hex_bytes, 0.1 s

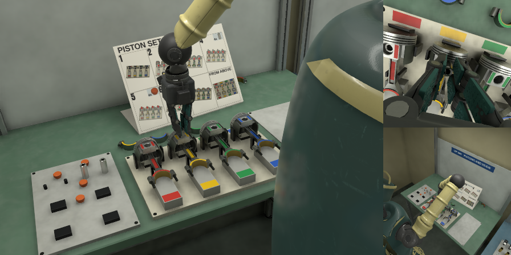R -60 573 940, 0 100 0, 92 0 38, 13. Base. Camera 675, -3 52 85, 100 5 0

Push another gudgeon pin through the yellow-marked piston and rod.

80280081F800800800FF1800800800
